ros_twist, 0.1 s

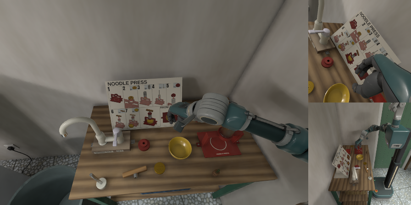R 442 -122 1050, -1 0 -100, 87 49 0, 24, tips 15 27 125, 23 66 126, 7 66 125, -10 40 66, -21 39 60. Base. Camera 131 -11 1543, 66 -5 -75, -7 -100 0

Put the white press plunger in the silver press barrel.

twist: {linear: {x: -0.068, y: 0.233, z: -0.032}, angular: {x: 0.00, y: 0.00, z: 0.60}}
gripper: {position: 0.024}
thumb: {thumb_x: 0.000, thumb_y: 0.000, thumb_z: 0.000}
index: {index_x: 0.000, index_y: 0.000, index_z: 0.000}
middle: {middle_x: 0.000, middle_y: 0.000, middle_z: 0.000}
ring: {ring_x: 0.000, ring_y: 0.000, ring_z: 0.000}
little: {little_x: 0.000, little_y: 0.000, little_z: 0.000}
cmd_vel: {linear: {x: 0.000, y: 0.000}, angular: {z: 0.00}}
